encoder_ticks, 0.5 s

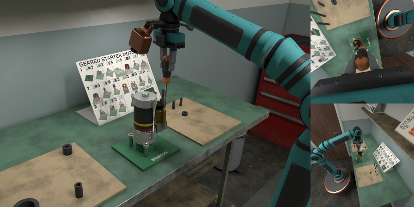R joints 6 -9 83 0 106 -84, 526 -52 344, 0 0 -100, -98 22 0, 31. Base. Camera 8 739 654, 52 -73 -44, -80 -59 4
2120,1946,2991,2047,3255,1097,31,0,0,2048

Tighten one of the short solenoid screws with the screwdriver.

2120,1947,2991,2047,3253,604,22,0,0,2048
